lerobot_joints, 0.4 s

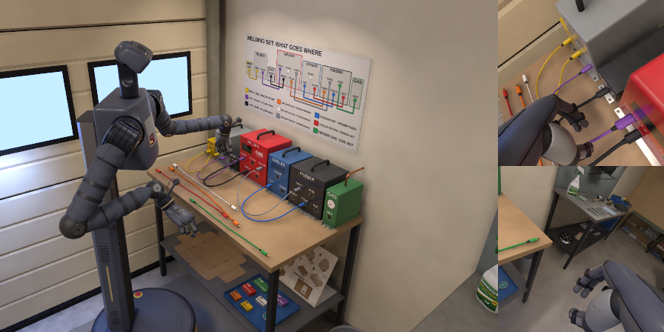R joints -33 30 -28 143 -30 -78 75, 288 -201 985, 16 10 -98, 86 -50 9, 23, tips 15 28 124, 24 66 126, 6 66 125, -10 41 66, -22 39 60. L joints 0 48 12 88 33 -98 121, 411 575 974, 35 -25 -90, 57 -71 42, 23, tips 15 -28 125, 23 -65 126, 7 -66 126, -10 -40 66, -21 -39 59. Torso joints 885. Base. Camera 505 -1532 1938, 1 90 -44, 100 0 3
{"right_j1.pos": -33.1, "right_j2.pos": 30.2, "right_j3.pos": -28.1, "right_j4.pos": 142.9, "right_j5.pos": -30.3, "right_j6.pos": -77.6, "right_j7.pos": 75.0, "right_grip.pos": 24, "right_thumb_x.pos": 15.0, "right_thumb_y.pos": 27.9, "right_thumb_z.pos": 124.4, "right_index_x.pos": 24.3, "right_index_y.pos": 65.8, "right_index_z.pos": 125.7, "right_middle_x.pos": 6.2, "right_middle_y.pos": 65.9, "right_middle_z.pos": 125.4, "right_ring_x.pos": -9.7, "right_ring_y.pos": 40.7, "right_ring_z.pos": 66.1, "right_little_x.pos": -21.5, "right_little_y.pos": 38.9, "right_little_z.pos": 59.6, "left_j1.pos": 0.2, "left_j2.pos": 47.5, "left_j3.pos": 12.1, "left_j4.pos": 87.5, "left_j5.pos": 32.9, "left_j6.pos": -98.4, "left_j7.pos": 120.5, "left_grip.pos": 24, "left_thumb_x.pos": 15.4, "left_thumb_y.pos": -27.9, "left_thumb_z.pos": 125.0, "left_index_x.pos": 23.3, "left_index_y.pos": -65.3, "left_index_z.pos": 125.8, "left_middle_x.pos": 6.7, "left_middle_y.pos": -65.8, "left_middle_z.pos": 125.6, "left_ring_x.pos": -9.8, "left_ring_y.pos": -39.9, "left_ring_z.pos": 65.7, "left_little_x.pos": -21.4, "left_little_y.pos": -38.9, "left_little_z.pos": 59.4, "t1.pos": 884.5, "forward.pos": 0.0, "left.pos": 0.0, "turn_left.pos": 0.0}

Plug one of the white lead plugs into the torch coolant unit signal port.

{"right_j1.pos": -33.2, "right_j2.pos": 30.3, "right_j3.pos": -28.1, "right_j4.pos": 143.0, "right_j5.pos": -30.3, "right_j6.pos": -77.4, "right_j7.pos": 75.2, "right_grip.pos": 24, "right_thumb_x.pos": 15.1, "right_thumb_y.pos": 27.9, "right_thumb_z.pos": 124.4, "right_index_x.pos": 24.3, "right_index_y.pos": 65.4, "right_index_z.pos": 125.7, "right_middle_x.pos": 6.6, "right_middle_y.pos": 65.9, "right_middle_z.pos": 125.4, "right_ring_x.pos": -9.7, "right_ring_y.pos": 40.9, "right_ring_z.pos": 65.5, "right_little_x.pos": -21.3, "right_little_y.pos": 38.9, "right_little_z.pos": 59.7, "left_j1.pos": -2.5, "left_j2.pos": 47.5, "left_j3.pos": 11.8, "left_j4.pos": 92.1, "left_j5.pos": 32.9, "left_j6.pos": -99.1, "left_j7.pos": 119.3, "left_grip.pos": 24, "left_thumb_x.pos": 15.3, "left_thumb_y.pos": -28.0, "left_thumb_z.pos": 125.0, "left_index_x.pos": 23.3, "left_index_y.pos": -65.3, "left_index_z.pos": 125.9, "left_middle_x.pos": 6.7, "left_middle_y.pos": -65.5, "left_middle_z.pos": 125.7, "left_ring_x.pos": -9.9, "left_ring_y.pos": -39.8, "left_ring_z.pos": 65.7, "left_little_x.pos": -21.5, "left_little_y.pos": -38.9, "left_little_z.pos": 59.7, "t1.pos": 884.5, "forward.pos": 0.1, "left.pos": 0.0, "turn_left.pos": 0.0}
